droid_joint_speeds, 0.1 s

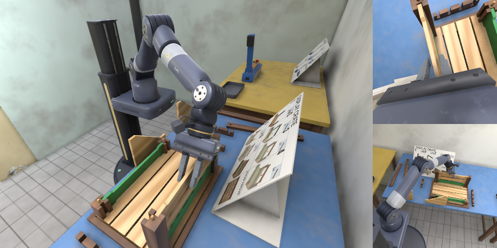R joints 33 61 45 -33 60 -108, 579 -455 909, -1 -55 -84, -100 2 0, 26. Torso joints 460. Base. Camera 735 -723 1293, -41 72 -56, 88 48 -3

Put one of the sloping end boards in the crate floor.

[0.01, -0.18, -0.10, 0.08, 0.23, -0.17, 0.76, -0.001, 0.000, 0.000, 0.00]
